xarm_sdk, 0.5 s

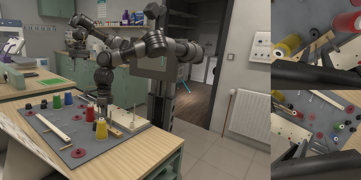R 473 -307 266, 19 10 -98, 49 -87 0, 54. L 562 -33 77, 0 0 -100, -88 -48 0, 34. Base. Camera 1160 506 476, -82 -49 -30, -53 85 4
right.set_servo_cartesian([473.4, -307.4, 266.2, 179.8, -12.1, 29.1])
right.set_gripper_position(419)
left.set_servo_cartesian([561.7, -32.8, 76.6, -179.9, 0.0, -61.3])
left.set_gripper_position(264)
base.move(0.0, 0.0, 0.0)

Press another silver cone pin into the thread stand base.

right.set_servo_cartesian([473.4, -307.2, 266.2, 179.8, -12.0, 29.2])
left.set_servo_cartesian([561.3, -32.6, 70.8, -179.9, 0.0, -61.4])
left.set_gripper_position(2)
base.move(0.1, 0.0, 0.0)
